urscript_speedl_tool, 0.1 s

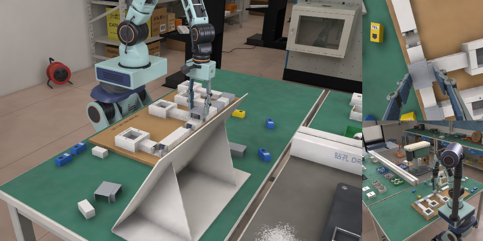R 78 527 1183, -1 100 0, -85 -1 52, 56. Base. Camera 613, 1 45 89, 100 -2 0

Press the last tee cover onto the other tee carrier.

speedl(in_tool([-0.003, -0.003, 0.024, 0.00, 0.00, 0.00]), a=5)
rq_move(171)
set_base([0.000, 0.000, 0.00])
